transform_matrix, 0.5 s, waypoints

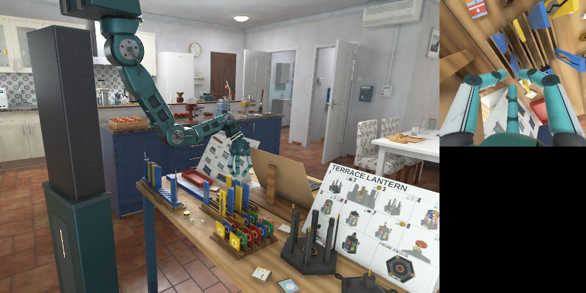R 514 -170 172, 0 0 -100, -27 96 0, 26, tips 0 -21 153, 18 11 153, -18 11 153. Base. Camera -419 -825 589, 75 62 -25, 64 -77 2
matrix: -0.963 -0.268 0.000 0.514 -0.268 0.963 0.001 -0.170 0.000 0.001 -1.000 0.172; gripper: 0.026; thumb: 0.000 -0.021 0.153; index: 0.018 0.011 0.153; middle: -0.018 0.011 0.153
base: 0.000 0.000 0.000

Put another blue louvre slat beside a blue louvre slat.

matrix: -0.963 -0.268 0.000 0.513 -0.268 0.963 0.000 -0.169 0.000 0.000 -1.000 0.139; index: 0.019 0.010 0.153
